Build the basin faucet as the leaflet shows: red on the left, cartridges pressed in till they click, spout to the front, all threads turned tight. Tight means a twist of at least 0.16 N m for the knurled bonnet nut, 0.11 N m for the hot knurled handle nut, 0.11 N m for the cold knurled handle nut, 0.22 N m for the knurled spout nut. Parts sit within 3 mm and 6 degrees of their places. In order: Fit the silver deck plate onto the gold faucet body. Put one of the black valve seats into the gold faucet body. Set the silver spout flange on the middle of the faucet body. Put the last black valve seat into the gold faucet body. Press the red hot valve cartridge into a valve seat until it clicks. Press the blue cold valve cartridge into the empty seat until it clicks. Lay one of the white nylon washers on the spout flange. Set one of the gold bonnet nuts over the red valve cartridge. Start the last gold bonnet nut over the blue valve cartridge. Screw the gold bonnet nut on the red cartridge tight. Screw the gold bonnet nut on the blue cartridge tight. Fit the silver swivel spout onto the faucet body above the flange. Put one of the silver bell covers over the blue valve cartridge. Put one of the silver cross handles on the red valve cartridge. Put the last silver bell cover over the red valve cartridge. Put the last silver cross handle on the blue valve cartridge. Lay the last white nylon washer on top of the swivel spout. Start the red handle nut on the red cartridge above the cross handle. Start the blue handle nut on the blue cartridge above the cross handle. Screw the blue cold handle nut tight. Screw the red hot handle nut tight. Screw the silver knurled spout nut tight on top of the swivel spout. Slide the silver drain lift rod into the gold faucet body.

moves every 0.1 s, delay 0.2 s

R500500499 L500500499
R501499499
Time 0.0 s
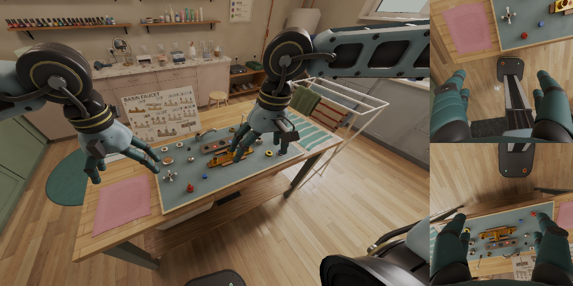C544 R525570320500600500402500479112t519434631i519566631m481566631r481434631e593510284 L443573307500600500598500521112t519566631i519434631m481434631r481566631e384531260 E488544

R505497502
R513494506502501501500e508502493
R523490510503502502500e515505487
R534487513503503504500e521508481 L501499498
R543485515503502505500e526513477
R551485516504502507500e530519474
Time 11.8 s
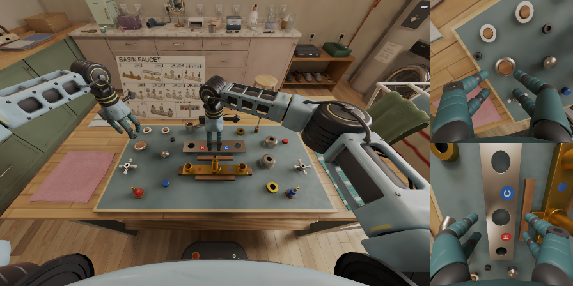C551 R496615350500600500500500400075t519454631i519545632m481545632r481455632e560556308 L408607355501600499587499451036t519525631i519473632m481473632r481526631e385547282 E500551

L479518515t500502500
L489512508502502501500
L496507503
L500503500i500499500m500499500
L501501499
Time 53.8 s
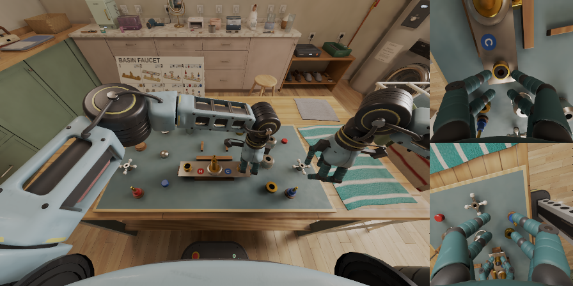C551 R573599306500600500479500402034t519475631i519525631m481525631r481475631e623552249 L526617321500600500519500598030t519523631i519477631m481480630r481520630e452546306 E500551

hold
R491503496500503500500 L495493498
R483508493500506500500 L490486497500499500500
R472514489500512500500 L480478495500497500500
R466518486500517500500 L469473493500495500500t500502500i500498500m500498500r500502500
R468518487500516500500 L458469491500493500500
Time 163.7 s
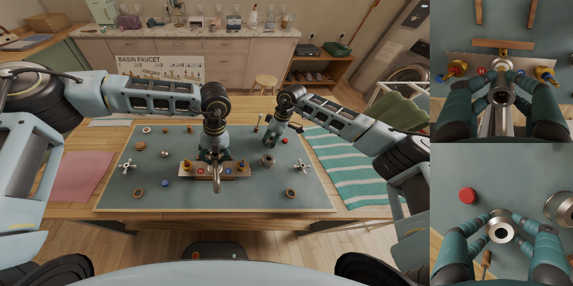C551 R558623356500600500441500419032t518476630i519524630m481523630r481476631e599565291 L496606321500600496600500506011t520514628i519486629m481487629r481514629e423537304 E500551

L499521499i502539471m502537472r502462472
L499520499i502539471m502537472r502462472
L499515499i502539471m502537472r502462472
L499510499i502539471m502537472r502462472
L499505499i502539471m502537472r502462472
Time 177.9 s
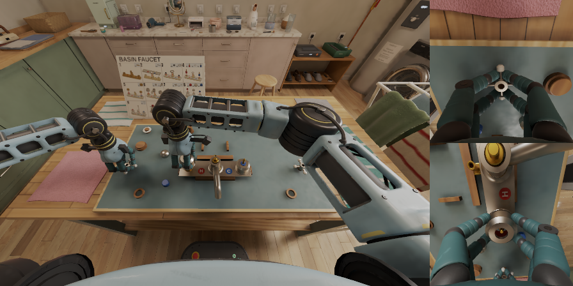C551 R472610321501600500493500400031t519476630i519523630m481524630r481476630e547557307 L412623324500600500500500600002t518508631i519490631m481492630r481510630e373549261 E500551

hold
R501501499
R501502499
R501503499
R501504499
R501506499
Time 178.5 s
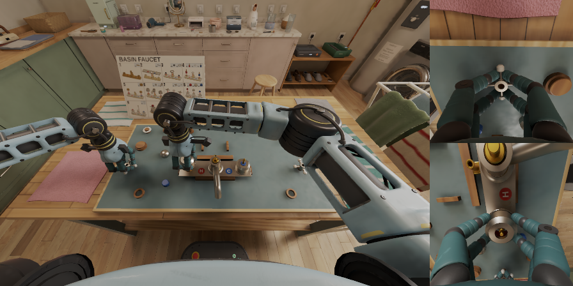C551 R472611321501600500493500400031t519476630i519523630m481524630r481476630e547558307 L412623324500600500500500600002t518508631i519490631m481492630r481510630e373549261 E500551

R501508499
R501512499
R501515498
R501514498
R501510499
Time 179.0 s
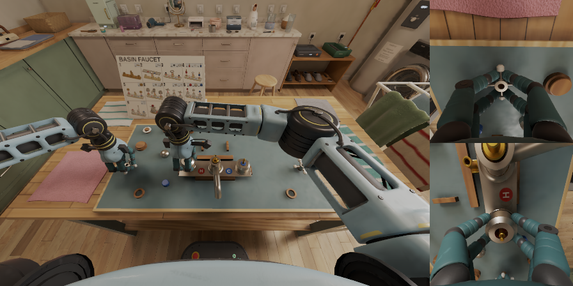C551 R472614321501600500493500400031t519476630i519523630m481524630r481476630e547559307 L412623324500600500500500600002t518508631i519490631m481492630r481510630e373549261 E500551

hold
Rt499512497i501479492m501479492r501521492
R501501499
hold
hold
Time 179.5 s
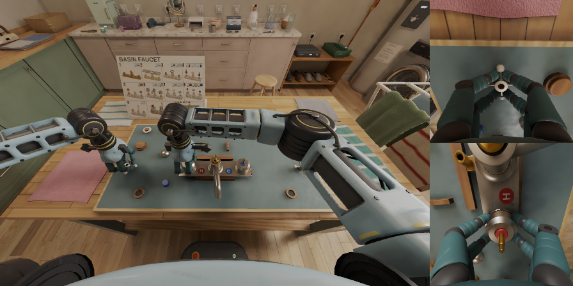C551 R472618322501600500493500400031t518475630i519523630m481524630r481476630e547561307 L412623324500600500500500600002t518508631i519490631m481492630r481510630e373549261 E500551

R501499499
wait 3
R501500499t500508498i501487496m501487496r501514496 L501493499
Rt500501500i500498500m500498500r500502500 L501487499
Rt500498500i500502500m500502500r500498500 L503480499
R501498499t500496500i500504500m500504500r500496500 L507478499
R501492499t500494500i500506500m500505500r500494500 L519478499m500518491r500481490
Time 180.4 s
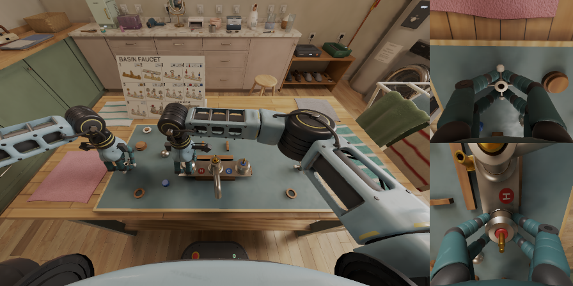C551 R472618321501600500493500400033t519475630i519524631m481525630r481475631e547561307 L412620324500600500500500600002t518508631i519490631m481492630r481510630e373548260 E500551

R504483499t500494500i500507500m500506500r500494500 L533480498
R514473499t500497500 L547481497
R528466500t500504501i500496501m500496501r500504501 L555482496
R543464500t500510501i500496501m500496501r500504501 L560482496e520481535
R554464500t500506500r500505500 L562482496e525480538
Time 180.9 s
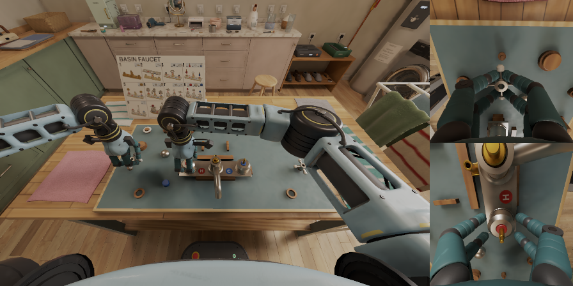C551 R476610321501600500493500400046t519469631i519531631m481531631r481469631e551557308 L427611323499600500500500600002t518508631i519490631m481491630r481510630e376544267 E500551

R562470500499499500500t500505500i500495500m500495500r500505500 L563481496e529478538
R567476501t500501500i500498500m500499500r500502500 L563481496
R569484501499499499500t500505499i500493498m500493498r500507498 L562482496
R570490500499498499500t500502500i500497500m500497500r500503500 L561482497
R571495500t500505499i500491498m500491498r500508498 L556484496
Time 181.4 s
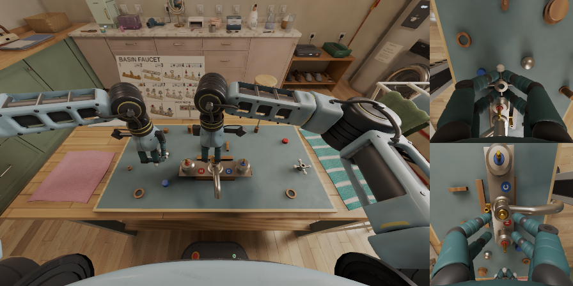C551 R498599322499600501494501400032t519477631i519525631m481525631r481475631e570553307 L450604322499600500500500600002t518508631i519490631m481491630r481510630e385537280 E500551

R572498500t500499500i500500501m500501500r500499500 L549488497
R572499500499499499500i500501500m500500501r500499500 L535496497
R571500500499498499500t500498501r500498501 L521504498
R570500500m500501501 L509508498e508500505
R570501500 L503507499
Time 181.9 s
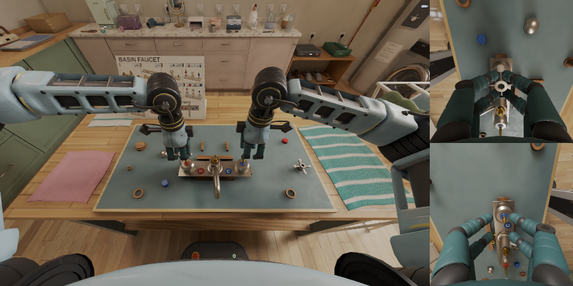C551 R530597323499600500496500400027t519478631i519522631m481522631r481478630e600554292 L471600321499600500500500600002t518508631i519490631m481491630r481510630e401532293 E500551

R570505500500499498500
R570510500
R568518500500498499500
R565524500 L499500499
R558528500
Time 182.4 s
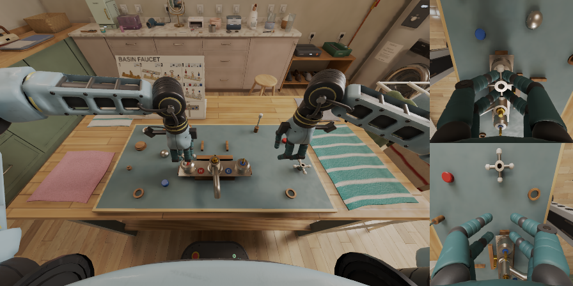C551 R557599323500600500498500400028t519478631i519522631m481522631r481478631e614554276 L472601321500600500500500600002t518508631i519490631m481491630r481510630e402531294 E500551

R551529500
R538526499
R526520499
R513513499
R505509499
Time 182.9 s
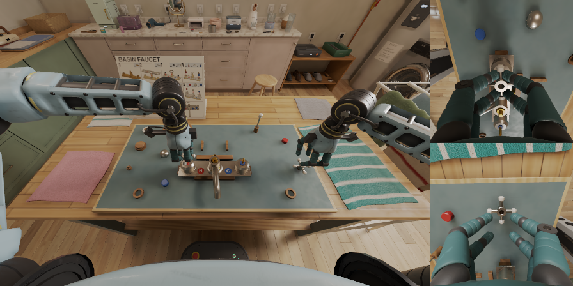C551 R580611324500600500499500400028t519478631i519522631m481522631r481478631e621556259 L472601321500600500500500600002t518508631i519490631m481491630r481510630e402532294 E500551

hold
hold
hold
hold
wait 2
R498499499 L498499499
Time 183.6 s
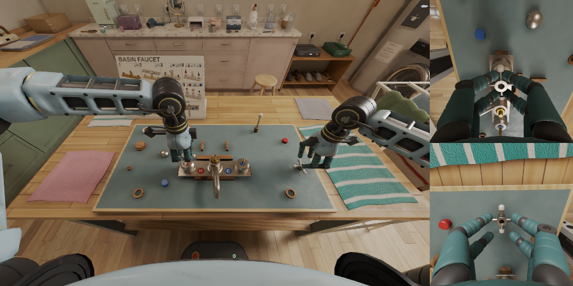C551 R582614324500600500499500400028t519478631i519522631m481522631r481478631e621556258 L472601321500600500500500600002t518508631i519490631m481491630r481510630e402532294 E500551

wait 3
L499500499
R499499499
hold
R498503499 L499500499
R498511498 L499502499
R498518498 L499503499
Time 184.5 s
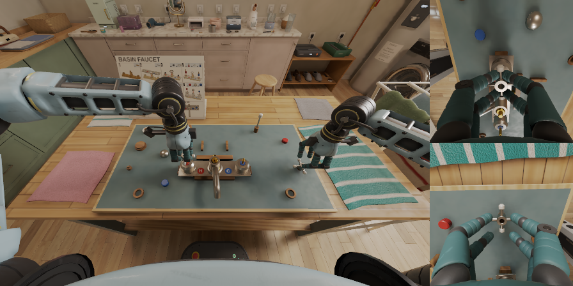C551 R582614324500600500499500400028t519478631i519522631m481522631r481478631e621556259 L471602321500600500500500600002t518508631i519490631m481491630r481510630e401532294 E500551

R499521498 L500504499
R499518499t500506500i500496500m500494500r500505500 L500505499
R499513499 L499506499
R499507499t500506500i500496500 L499510499
Rt500506500i500496500m500494500r500505500 L499514498
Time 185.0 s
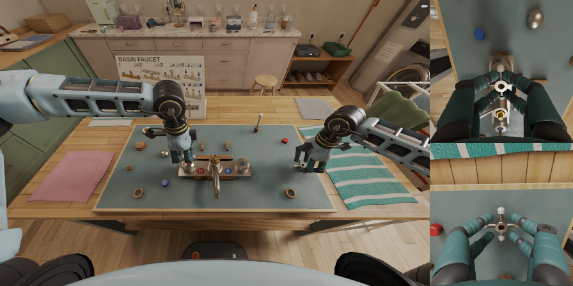C551 R581621324500600500499500400022t519482631i519520631m481519631r481481631e621558259 L471604322500600500500500600002t518508631i519490631m481491630r481510630e402533294 E500551

Rt500506500i500496500m500494500r500505500 L499516498
Rt500506500i500496500r500505500 L500513499
Rt500506500i500496500m500494500r500505500 L500508499
Rt500506500i500496500m500494500r500505500
Rt500506500i500496500m500494500r500505500
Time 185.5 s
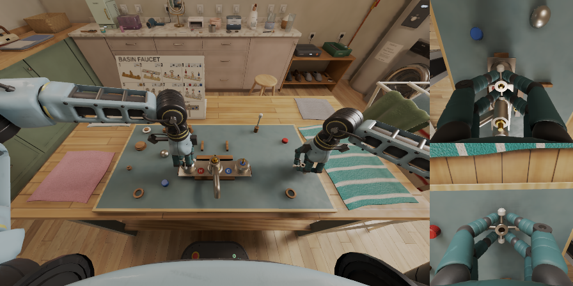C551 R581622324500600500499500400008t519490631i519515631m481511631r481487631e621558259 L471609321500600500500500600002t518508631i519490631m481491630r481510630e402535295 E500551

Rt500502499i500499500m500497499r500502499
Rt500507496i500491496m500490495r500510495
Rt500511493i500483492m500482490r500517491
Rt500514492i500479490m500478488r500521489
hold
Rt500513494i500481491m500480489
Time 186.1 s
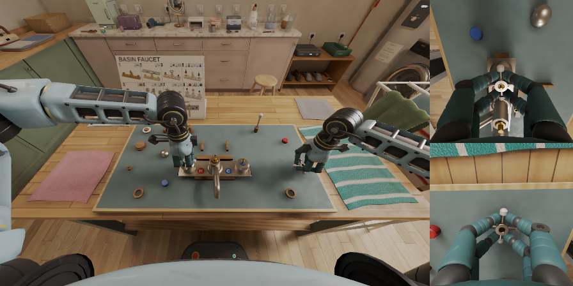C551 R581622324500600500499500400003t519493631i519513630m481509631r481489631e621558259 L471609321500600500500500600002t519508631i519490631m481491630r481510630e402535295 E500551

hold
Lt500490495i500516493m500514494r500486493
R499493499 Lt500497499i500506498m500505498r500495498
R499487499 Lt500501500i500499500m500499500r500501500
R497481499 Lt500503500i500497500m500497500r500503500
R494478499 L499499499t500505500i500495500m500495500r500505500
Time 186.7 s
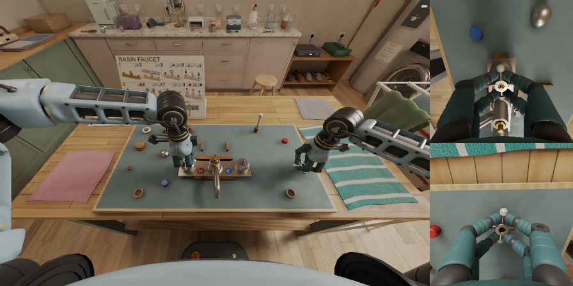C551 R581621324500600500499500400002t519494631i519512630m481508631r481490630e621557259 L471609321499600500500500600004t519509631i519489631m481490631r481511630e402535295 E500551

R482478499500499500500e497495511 L499493499t500511500i500491500m500490500r500510500
R468480498500498500500 L498484501i500493500m500492500r500510500
R454481497500497499500 L491475507500502500500t500506500i500496500m500495500r500504500
R445482497500496500500 L481471515500505500500t500505500i500496500m500494500r500504500
R440482497500495500500 L469478527500509499500t500507500i500492500m500492500r500506500
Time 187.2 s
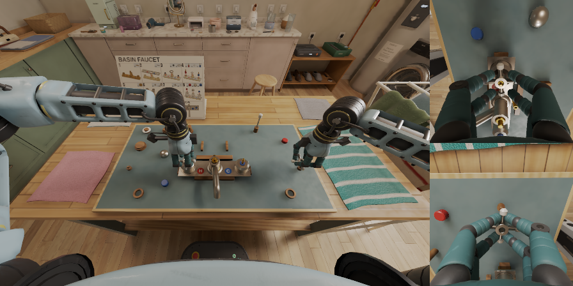C551 R574613324500600500501500400002t519494631i519512630m481508631r481490630e620556261 L471606322500600500500500600022t519519631i519481631m481482631r481520631e402534295 E500551

R438482496500495500500 L459488536500512500500m500492500
R437481497500495500500 L453496542500514500500
R438481497500494500500e469496544 L450499544500516500500
R439482496500494501500 L450500544501518500500
R440482496500495501500 L450500544501519501500e497505499
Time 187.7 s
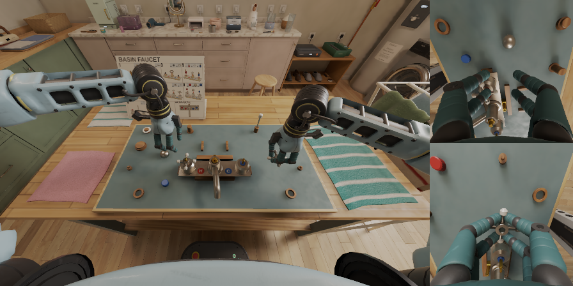C551 R549605323501600500508500400002t519494631i519512630m481508631r481490630e612557278 L457600335500600499515500599037t519527631i519473631m481474631r481526631e396535290 E500551

R445484496500496501500 L450500544501519501500
R453488497 L450499545501519501500
R467497498500498501500 L451500545501519501500
R481505498 L451500545502518501500
R492508498 L453505543502517501500
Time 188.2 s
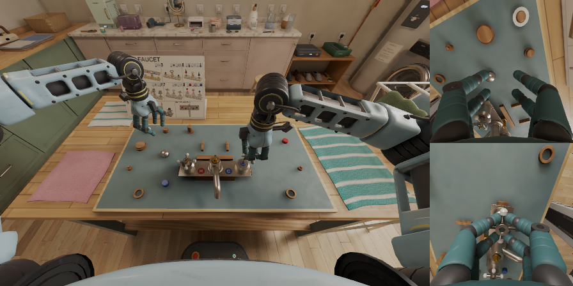C551 R524599321501600500514500401002t519494631i519512630m481508631r481490630e595555296 L433600357501600499545501589038t519527631i519473631m481473631r481527631e395538291 E500551

R498506499 L455511541502516501500
R500503499 L464523533501513501500
L475532523501510501500
L486532513502507501500
L494526506502504501500
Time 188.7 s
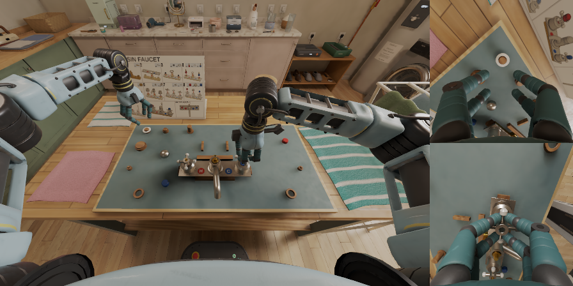C551 R522601321501600500515500401002t519494631i519512630m481508631r481490630e593556297 L417605372501600499562500578038t519527631i519473631m481473631r481527631e402543296 E500551

L498517501
L500510499
hold
L501502499
hold
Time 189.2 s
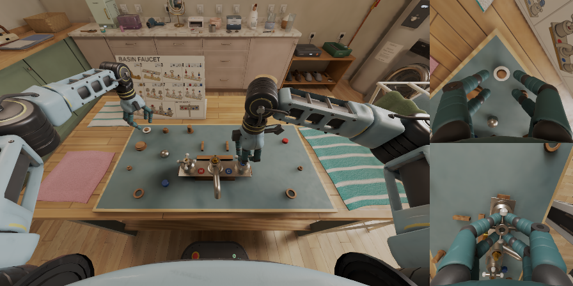C551 R522601321500600500515500401002t519494631i519512630m481508631r481490630e594556296 L414614375500600500566500575038t519527631i519473631m481473631r481527631e405549299 E500551

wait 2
Rt500512494m500479488
hold
R501500499 L501499498
hold
L501498498
hold
R501499498 L501499498
hold
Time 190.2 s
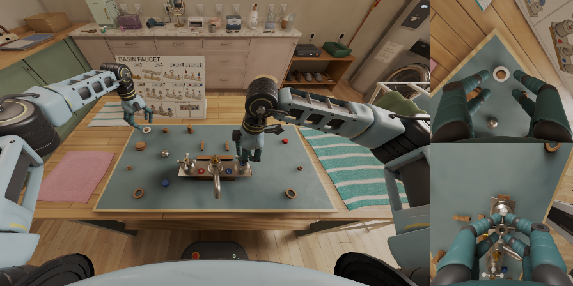C551 R522602321500600500515500401002t519494631i519512630m481508631r481490630e594556296 L414614375500600500566500575038t519527631i519473631m481473631r481527631e405549299 E500551

hold
R501501499
R501502498
R500504498
R500504498
R500506499
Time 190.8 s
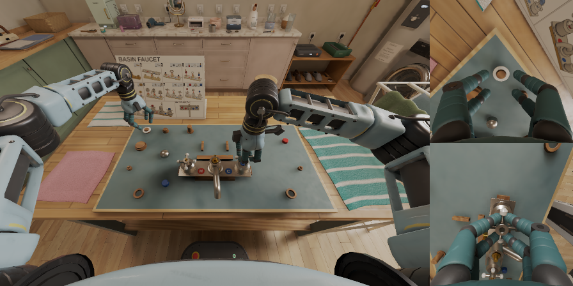C551 R522602321500600500515500401002t519494631i519512630m481508631r481490630e594556296 L414614375500600500566500575038t519527631i519473631m481473631r481527631e405549299 E500551

R501508499500499500500
R501513499
R501516499
R500514499
R501510499
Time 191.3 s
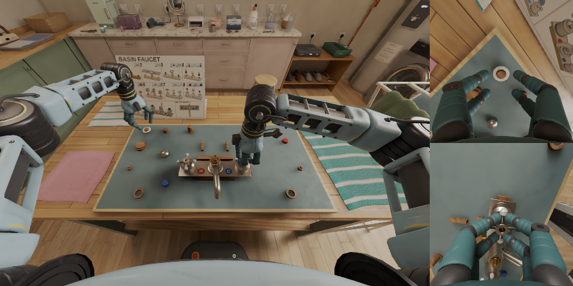C551 R522607321500600500516500401002t519494631i519512630m481508631r481490630e594558296 L414614375500600500566500575038t519527631i519473631m481473631r481527631e405549299 E500551

R501505498
hold
hold
Rt500509496i500485493m500484492r500515493 L501508498
Rt500503499i500495498m500494498r500505498 L501517498
Rt500499500i500501500m500501500r500499500 L500524497
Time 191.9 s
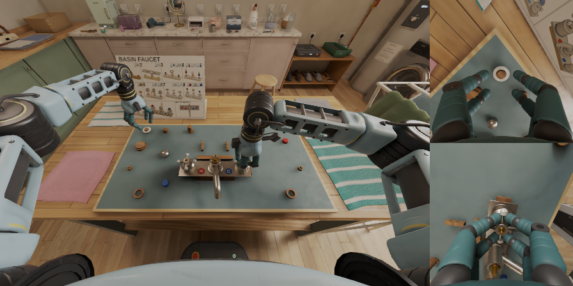C551 R522609321500600500516500401002t519494631i519512630m481508631r481490631e594559296 L414614375500600500566500575038t519527631i519473631m481473631r481527631e405549299 E500551

R500499499t500497500i500503500m500503500r500497500 L500525498
R501493499t500495500i500505500m500505500r500495500 L500520498
R504484501500499500500t500488499i500510500m500511499r500491500 L501514498t500494500i500506500m500506500r500495500
R513473506500492500500t500490500m500509500r500493500 Lt500488500i500512500m500512500r500489500
R523466512500482500500i500504501m500506500r500497500 Lt500488500i500512500r500489500
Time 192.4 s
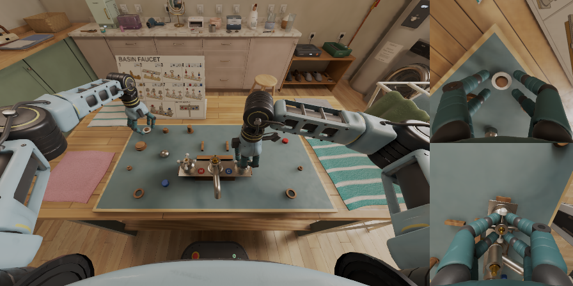C551 R522608321500600500516500401010t519489631i519516630m481512631r481485631e594558296 L414624375500600500566500575038t519527631i519473631m481473631r481527631e406554299 E500551

R535465519500470500500t500491500i500506500m500509500r500493500 Lt500494500i500505500m500507500r500490500
R543468524500461500500t500493500i500504500 Lt500499500i500505500m500501500r500496500
R547476526500455500500 Lt500497498i500505498m500505498r500497498
R547485526500452500500 Lt500494498i500509497m500509497r500495498
R547492525501451499500 Li500507497
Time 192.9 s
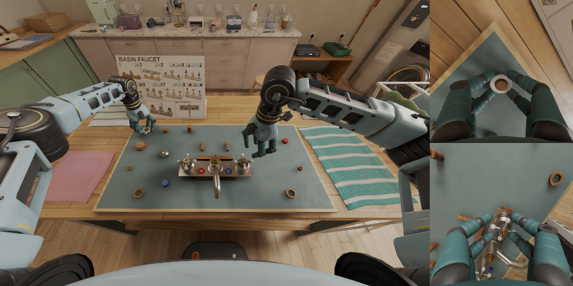C551 R533596327500600500544500410032t519476631i519524631m481523631r481477631e600554292 L414625375500600500566500575019t519517632i519482632m481481632r481517631e406554300 E500551

R545496525501450499500 Lm500507498r500494498
R545499524501450499500 Lr500493498
R544502524500450500500
R544507524500451500500
R543512524501451500500
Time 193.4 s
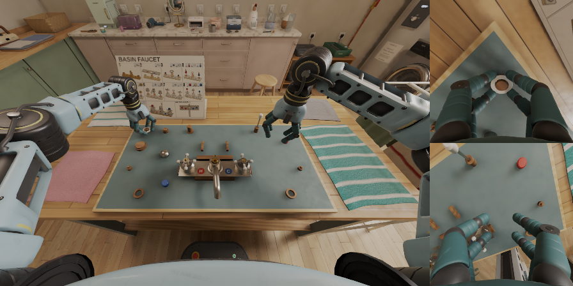C551 R552592339500600500593500463036t519474631i519526631m481526631r481474631e606553286 L414625375500600500566500575013t519514631i519485630m481483631r481518631e406554300 E500551

R543522523501451500500
R541532522501451500500
R536539519501456499500e501509498
R529541515501464499500e500507499
R521535511502475499500e499506501
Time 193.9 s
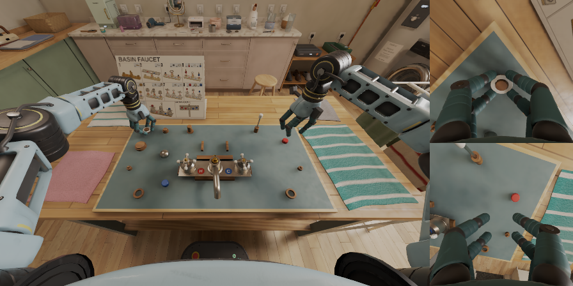C551 R571599349499600499594501534036t519474631i519526631m481526631r481474631e608555283 L414625375500600500566500575013t519514631i519484630m481484631r481517631e406554300 E500551

R513527506501485500500e498507502
R506517503501492500500
R502510501
hold
R500502499
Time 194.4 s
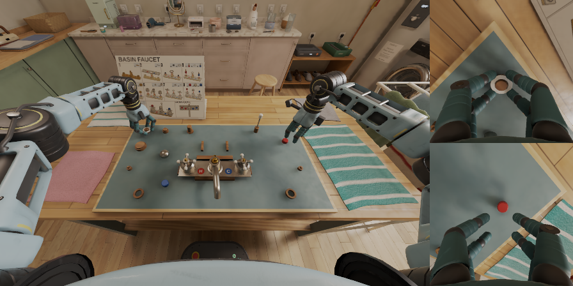C551 R580613354499600500575501566036t519474631i519526631m481526631r481474631e608558283 L414625375500600500566500575014t519514631i519484630m481483631r481517631e406554299 E500551

hold
hold
hold
L500493498
L501485497500501500500
L507474493500502500500
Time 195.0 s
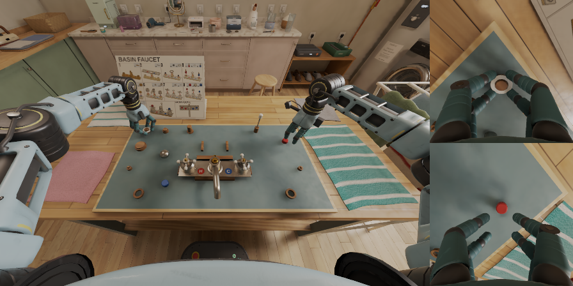C551 R580614355499600500575500566036t519474631i519526631m481526631r481474631e608559283 L414625375500600500566500575014t519514631i519484630m481483631r481517631e406554299 E500551

L515464489500503500500
L524457483500506500500
L530452478500508500500e489473491
L536453474499511500500e492473491
L542456471499513500500
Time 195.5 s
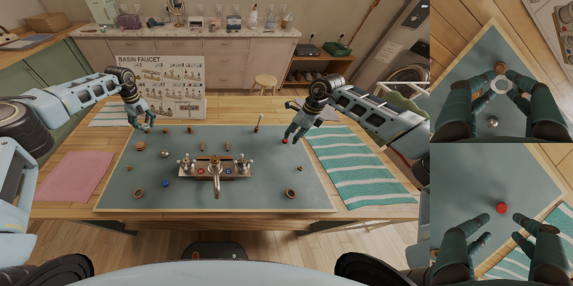C551 R580614355499600500575500566036t519474631i519526631m481526631r481474631e609559283 L420612371500600501569500572014t519514631i519484630m481483631r481517631e400546296 E500551

L547465468499514499500
L551474465499515499500
L554484463499516499500
L555492462499516500500
L556496462499516500500
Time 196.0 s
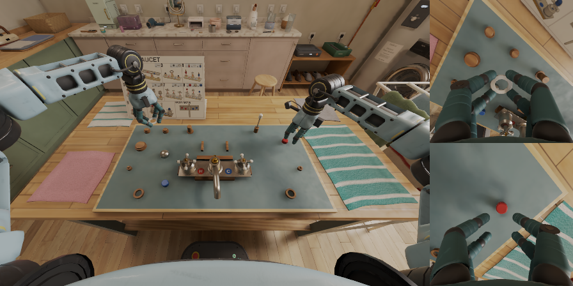C551 R580614355499600500575500566036t519474631i519526631m481526631r481474631e608559283 L439597359500600501582500557014t519514631i519484630m481483631r481517631e398538293 E500551

L556499462499516500500
L557500462499517499500e518493509
L557500461499516499500
L557502461499516499500
L556503461499515499500t499498499i501505499m501507498r501493497
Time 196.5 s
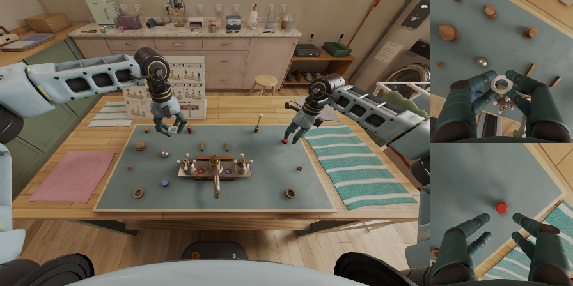C551 R580614355499600500575500566036t519474631i519526631m481526631r481474631e608559283 L460595345499600501592500538014t519514631i519484630m481483631r481517631e402535295 E500551

L556508462499514499500
L554511463500512499500
L549515466500510499500
L541518471500508499500
L529519480
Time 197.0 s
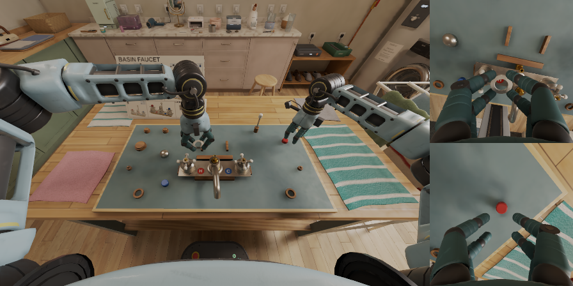C551 R580614355499600500575500566036t519474631i519526631m481526631r481474631e608558283 L487598327499600501599501516015t519515631i519484631m481483631r481517630e417534301 E500551

L516518488
L506514494
L501509497
hold
L499502499
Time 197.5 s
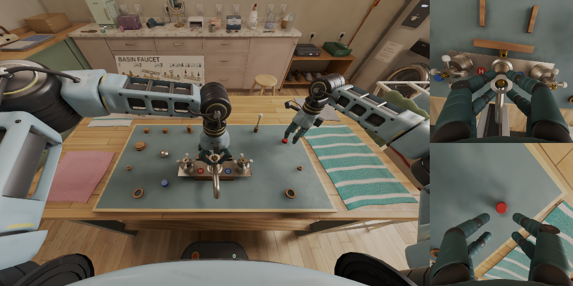C551 R580614355499600500575500566036t519474631i519526631m481526631r481474631e608559283 L496605321500600500599500511015t519515631i519484631m481483631r481517630e423536304 E500551

hold
hold
hold
hold
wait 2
L498500499
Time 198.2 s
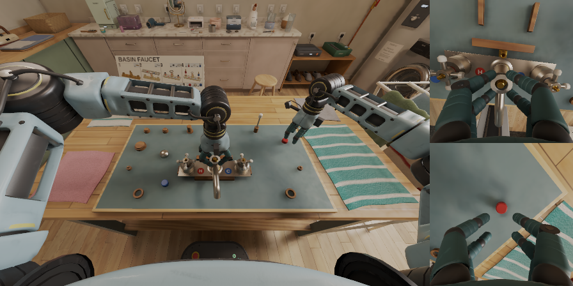C551 R580614355499600500575500566036t519474631i519526631m481526631r481474631e608559283 L497606321500600500599500511015t519515631i519484631m481483631r481517630e423537304 E500551

hold
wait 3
L499501500
L498502500
L498503499
L498503499
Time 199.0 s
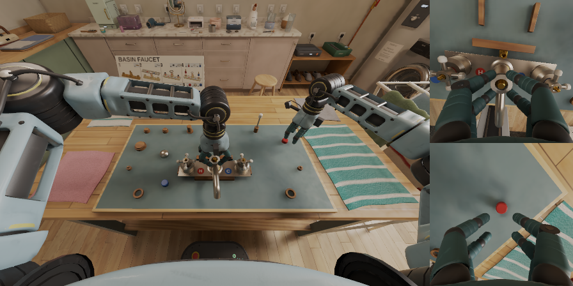C551 R580614355499600500575500566036t519474631i519526631m481526631r481474631e608559283 L496607321500600500599500511015t519515631i519484631m481483631r481517630e423537304 E500551

hold
L499501499
hold
hold
R499509499 Lt500498500i500503499m500504499r500497499
R499518499 Lt500501500i500501500m500499500r500501500
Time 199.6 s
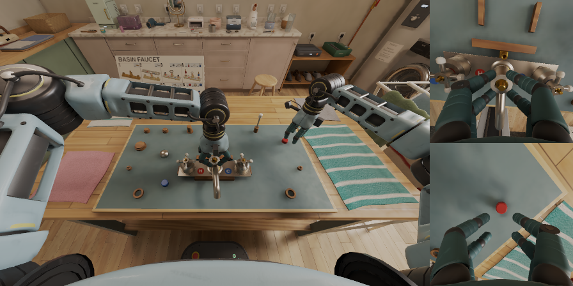C551 R580614355499600500575500566036t519474631i519526631m481526631r481474631e608559283 L496608321500600500599500511015t519515631i519484631m481483631r481517630e422537304 E500551

R500526500 Lt500502500i500498500m500498500r500502500
R500527500 Lt500504500i500495500m500496500r500504500
R499521499 Lt500508500i500492500m500493500r500507500
R499513499t500505500i500495500m500494500r500506500 L499498499t500509500m500493500r500508501
R499506499t500511500i500489500m500488500r500512500 L498492498t500505500m500496500r500504501e500495499
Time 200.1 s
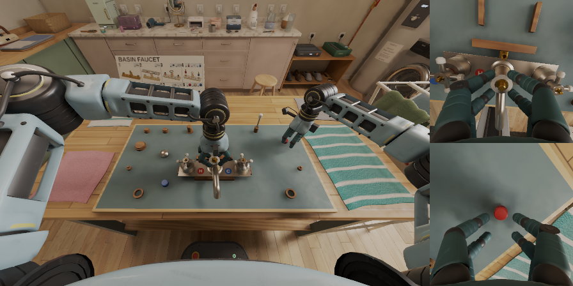C551 R580623355499600500575501566036t519474631i519526631m481526631r481474631e607561283 L496608321500600500599500511020t519518631i519481631m481481631r481520630e422537304 E500551

R499502499t500511500i500489500 L494484498r500500501e496491497
Rt500502499i500497499m500497499r500503499 L481478495500496500500r500499500e483487492
Rt500506497i500489496m500490496r500510496 L467476493500490500500t500502500i500498500m500498500r500501500
Rt500513494i500479491m500482491r500518491 L453478490499483500500t500502500
Rt500517493i500474488m500476488r500524488 L444481489499477500500
